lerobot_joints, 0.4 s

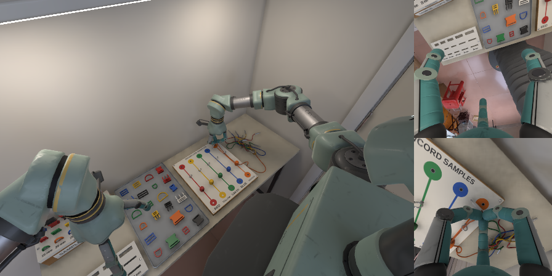R joints 77 53 -95 78 -120 87 -84, 534 -396 807, 0 0 -100, -8 -100 0, 0, tips 0 -9 133, 8 3 131, -4 3 133. L joints 111 42 -93 120 -108 112 -48, 406 171 1070, 0 0 -100, 0 -100 0, 142, tips 0 82 147, 71 -41 147, -71 -41 147. Torso joints 365. Base. Camera 159 149 1537, 43 -54 -73, -78 -62 -1
{"right_j1.pos": 76.6, "right_j2.pos": 52.7, "right_j3.pos": -94.9, "right_j4.pos": 78.3, "right_j5.pos": -120.2, "right_j6.pos": 86.5, "right_j7.pos": -83.8, "right_grip.pos": 0, "right_thumb_x.pos": 0.0, "right_thumb_y.pos": -9.4, "right_thumb_z.pos": 132.8, "right_index_x.pos": 8.3, "right_index_y.pos": 3.3, "right_index_z.pos": 131.3, "right_middle_x.pos": -4.1, "right_middle_y.pos": 3.1, "right_middle_z.pos": 132.8, "left_j1.pos": 110.6, "left_j2.pos": 41.7, "left_j3.pos": -92.9, "left_j4.pos": 119.9, "left_j5.pos": -108.0, "left_j6.pos": 112.0, "left_j7.pos": -48.4, "left_grip.pos": 100, "left_thumb_x.pos": 0.0, "left_thumb_y.pos": 82.0, "left_thumb_z.pos": 146.6, "left_index_x.pos": 71.1, "left_index_y.pos": -41.1, "left_index_z.pos": 146.5, "left_middle_x.pos": -71.1, "left_middle_y.pos": -41.0, "left_middle_z.pos": 146.5, "t1.pos": 364.5, "forward.pos": 0.0, "left.pos": 0.0, "turn_left.pos": 0.0}

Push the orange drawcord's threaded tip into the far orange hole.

{"right_j1.pos": 75.7, "right_j2.pos": 51.9, "right_j3.pos": -95.1, "right_j4.pos": 77.2, "right_j5.pos": -120.4, "right_j6.pos": 85.8, "right_j7.pos": -83.6, "right_grip.pos": 0, "right_thumb_x.pos": 0.0, "right_thumb_y.pos": -6.8, "right_thumb_z.pos": 130.9, "right_index_x.pos": 4.9, "right_index_y.pos": 2.6, "right_index_z.pos": 129.4, "right_middle_x.pos": 0.7, "right_middle_y.pos": 0.0, "right_middle_z.pos": 129.3, "left_j1.pos": 110.6, "left_j2.pos": 41.7, "left_j3.pos": -92.9, "left_j4.pos": 119.8, "left_j5.pos": -107.9, "left_j6.pos": 112.0, "left_j7.pos": -48.5, "left_grip.pos": 100, "left_thumb_x.pos": 0.0, "left_thumb_y.pos": 82.0, "left_thumb_z.pos": 146.6, "left_index_x.pos": 71.1, "left_index_y.pos": -41.1, "left_index_z.pos": 146.5, "left_middle_x.pos": -71.1, "left_middle_y.pos": -41.0, "left_middle_z.pos": 146.5, "t1.pos": 364.5, "forward.pos": -0.2, "left.pos": -0.1, "turn_left.pos": 0.0}
